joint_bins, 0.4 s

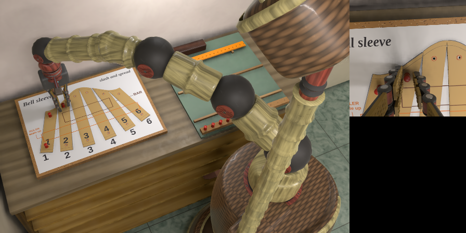R joints -24 54 16 48 0 62 41, 761 319 41, 0 0 -100, -30 -96 0, 19. Torso joints 31. Base. Camera -182 636 1291, 42 -39 -82, -66 -75 3

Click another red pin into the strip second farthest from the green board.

129 117 127 134 128 134 127 37 128 128 128 128
